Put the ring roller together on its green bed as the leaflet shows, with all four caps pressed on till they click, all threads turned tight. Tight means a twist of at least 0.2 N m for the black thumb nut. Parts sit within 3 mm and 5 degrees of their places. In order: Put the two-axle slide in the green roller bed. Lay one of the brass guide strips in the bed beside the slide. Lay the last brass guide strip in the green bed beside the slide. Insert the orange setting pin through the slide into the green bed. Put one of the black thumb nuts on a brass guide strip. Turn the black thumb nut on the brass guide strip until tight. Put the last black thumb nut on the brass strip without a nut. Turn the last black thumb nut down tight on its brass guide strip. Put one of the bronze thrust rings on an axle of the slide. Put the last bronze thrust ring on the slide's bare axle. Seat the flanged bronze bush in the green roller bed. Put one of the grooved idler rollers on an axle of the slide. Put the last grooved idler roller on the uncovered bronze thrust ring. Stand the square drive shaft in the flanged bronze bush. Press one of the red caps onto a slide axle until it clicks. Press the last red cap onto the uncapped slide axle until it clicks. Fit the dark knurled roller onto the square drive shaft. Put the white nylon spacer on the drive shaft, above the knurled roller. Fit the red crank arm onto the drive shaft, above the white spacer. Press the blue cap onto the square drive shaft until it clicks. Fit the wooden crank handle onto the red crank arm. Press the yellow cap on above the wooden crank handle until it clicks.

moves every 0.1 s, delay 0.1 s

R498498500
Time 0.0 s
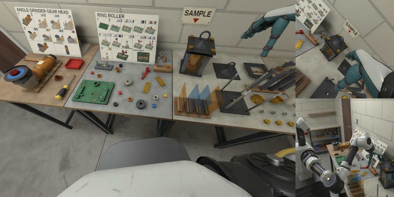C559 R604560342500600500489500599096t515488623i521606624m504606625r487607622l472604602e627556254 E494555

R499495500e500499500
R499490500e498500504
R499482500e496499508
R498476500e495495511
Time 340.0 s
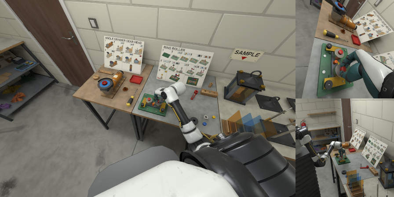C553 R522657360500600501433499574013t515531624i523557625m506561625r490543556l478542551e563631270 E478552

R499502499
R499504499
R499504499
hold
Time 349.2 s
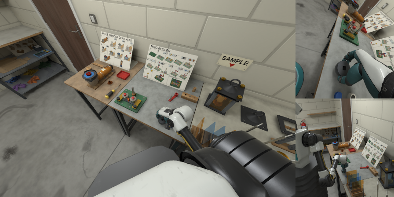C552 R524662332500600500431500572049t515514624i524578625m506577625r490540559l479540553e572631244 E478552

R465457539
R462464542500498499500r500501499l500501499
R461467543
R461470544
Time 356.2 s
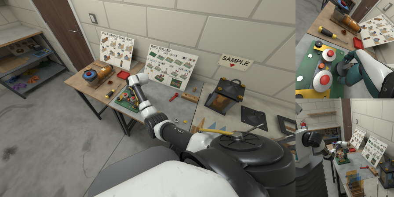C553 R473661387500600500433500575056t516510624i524582625m506581625r490543556l478542551e513616295 E478552

R500461498t499500500r500499504l501498505
R502455496500501500500r500498506
R508455492500503500500l500500502
R525464480500508500500r500498503l500500502
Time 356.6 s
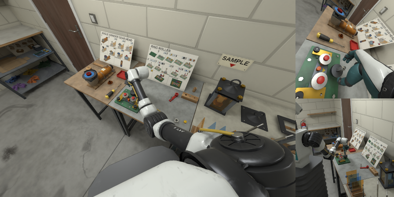C553 R474646386500600500434500575061t515509624i524584625m506584625r490541562l479540556e512615295 E478552

R543479467500512500500r500500502
R554492458500515500500r500500502l500500502
R556500457499516500500
R557507459499517499500l500500502
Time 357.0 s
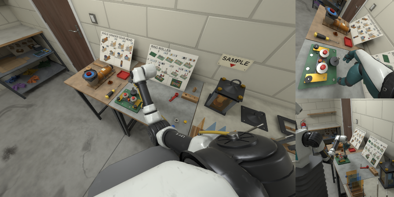C553 R491639374499600501448499585061t515509624i524585625m506585625r490540565l478540558e521626283 E478552

R556513461499518499500l501500501
R556519462499518499500
R556523463499518499500l501499501
R555526464500518500500
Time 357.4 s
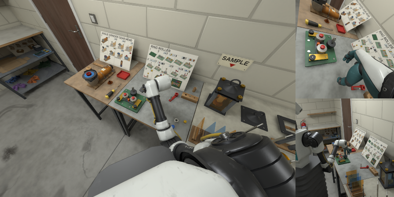C553 R513645359500600500470500595061t515509624i524585625m506585625r490540566l479540559e538635266 E478552

R554528465500518500500
R552529464500517500500
R550530464499516499500
R548530463500515499500
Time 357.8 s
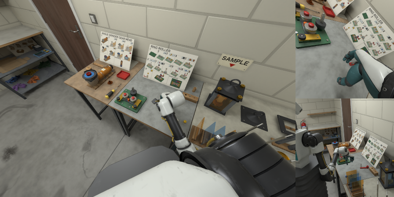C553 R535656346499600500494500600061t515509624i524585625m506585625r490540566l479539560e563634247 E478552

R544530463500514500500
R534525468500511500500
R523518477500508500500
R511509489
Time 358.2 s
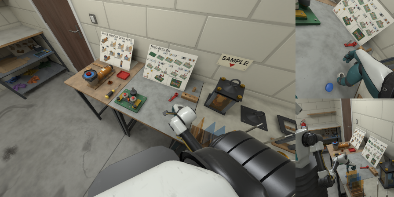C552 R552668332499600501512500599061t515509624i524585625m506585625r490540566l479539560e581626234 E478552

hold
hold
R498499500
hold
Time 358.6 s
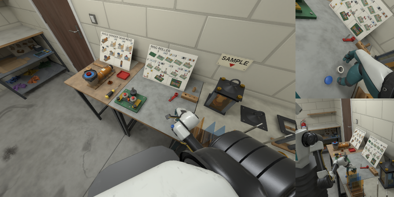C552 R553669330500600500513500599061t515509624i524585625m506585625r490540566l479539560e582625232 E478552

R498503500499501499500t500505500i500495500m500495500
R498509500
R497513500t500505500i500495500m500495500
R498511500t500504500i500495500m500495500
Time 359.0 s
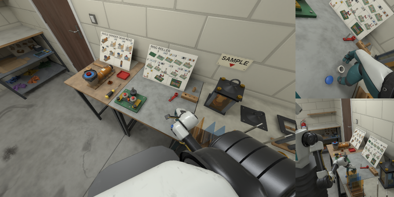C552 R553672330500600500514500599052t515513624i524580625m506580625r490540566l479539560e579626232 E478552

R499506500t500504500i500495500m500495500
Rt500504500i500495500m500495500
R499500500t500504500i500495500m500495500
Rt500504500i500495500m500495500
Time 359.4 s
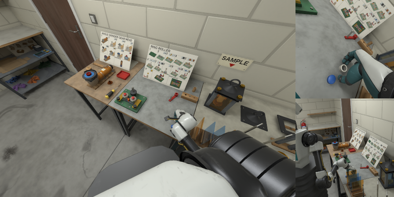C552 R553674330500600500514500599041t515518624i524574625m506574625r490540566l479539560e578626231 E478552

Rt500504500i500495500m500495500
Rt500504500i500495500m500495500
Rt500504500i500495500m500495500
Rt500504500i500495500m500495500
